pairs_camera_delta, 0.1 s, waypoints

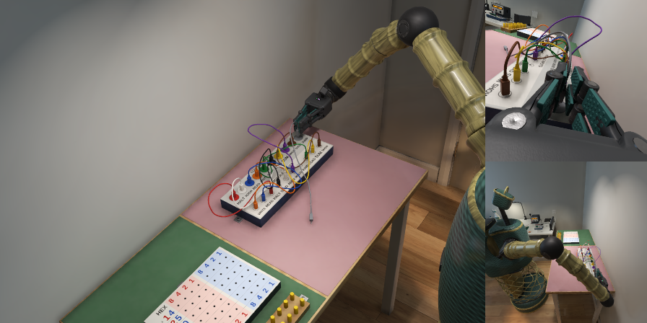R 200 -130 1942, -62 62 -49, -77 -36 52, 10. Base. Camera 1270, -9 -76 -65

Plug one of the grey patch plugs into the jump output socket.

position x=+1 y=+12 z=+11 rotation rx=+0.6 ry=+0.1 rz=+0.0 grip=-10 | base forward=+0 left=+0 turn_left=+0.0
